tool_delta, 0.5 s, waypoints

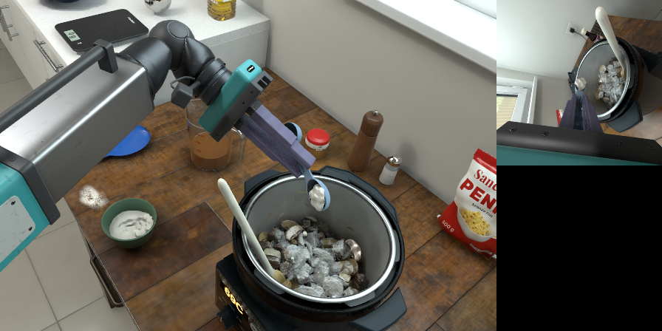R 111 457 462, 77 46 -44, -46 88 11, 15. Camera 767, 4 71 70, 100 -6 0

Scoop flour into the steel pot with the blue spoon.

R509486497518494600485
